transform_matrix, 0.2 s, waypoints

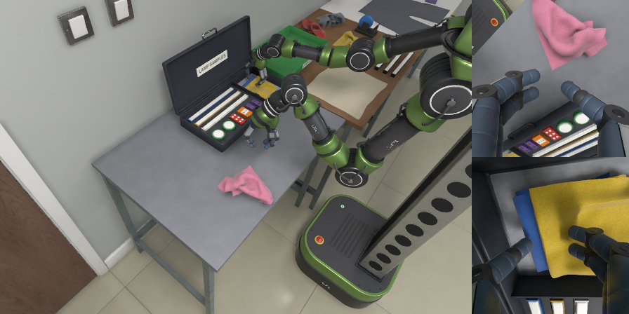R 798 -52 844, 8 0 -100, -100 0 -8, 40, tips 0 -29 146, 12 28 146, -12 28 147. L 460 383 991, 0 0 -100, 69 72 0, 24, tips 0 21 145, 12 -20 146, -12 -20 146. Base. Camera 115 1000 1761, 37 -52 -77, -77 -63 5
right matrix: 0.000 -0.996 0.085 0.798 -1.000 0.000 0.002 -0.052 -0.002 -0.085 -0.996 0.844; gripper: 0.040; thumb: 0.000 -0.029 0.146; index: 0.012 0.028 0.146; middle: -0.012 0.028 0.147
left matrix: -0.719 0.695 0.001 0.460 0.695 0.719 -0.002 0.383 -0.002 -0.001 -1.000 0.991; gripper: 0.024; thumb: 0.000 0.021 0.145; index: 0.012 -0.020 0.146; middle: -0.012 -0.020 0.146
base: 0.000 0.000 0.000

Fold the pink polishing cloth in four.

right matrix: 0.001 -0.997 0.071 0.783 -1.000 0.000 0.004 -0.054 -0.004 -0.071 -0.997 0.886; gripper: 0.041; thumb: 0.000 -0.029 0.145; index: 0.012 0.028 0.147; middle: -0.012 0.029 0.147
left matrix: -0.718 0.696 0.002 0.459 0.696 0.718 -0.002 0.383 -0.003 0.000 -1.000 0.991; gripper: 0.025; thumb: 0.000 0.022 0.145; index: 0.012 -0.021 0.146; middle: -0.012 -0.021 0.146
